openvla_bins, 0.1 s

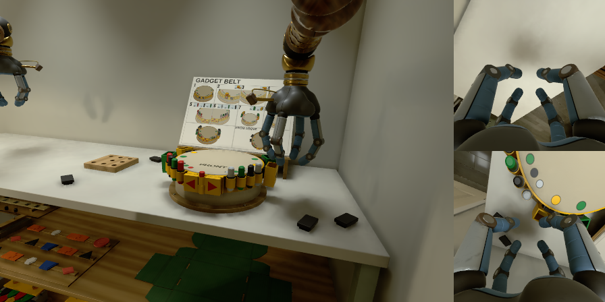R 161 13 637, -5 97 23, 60 -16 79, 61, tips 0 -41 179, 40 0 179, 0 40 179, -40 0 178. L -890 -203 990, -4 97 24, 97 10 -21, 50, tips 0 35 179, 34 0 178, 0 -35 179, -35 0 179. Base. Camera 303, 4 -97 -25

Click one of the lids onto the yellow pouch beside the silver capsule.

132 134 113 129 130 128 80 128 128 128 128 128 128 128 128 128 128 128 128 128 128 128 128 128 128 65 128 128 128 128 128 128 128 128 128 128 128 128 128 128 128
